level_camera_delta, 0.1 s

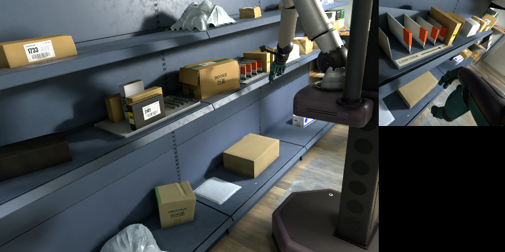R 405 434 1579, -26 96 10, 31 -1 95, 50, tips 15 14 125, 23 79 126, 6 79 125, -10 41 66, -22 39 60. Base. Camera 1258, -4 39 92, 99 10 0

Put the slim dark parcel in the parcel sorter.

R486517464496474483499t500499500i500500500m500501500r500500500l500500500 B500500500
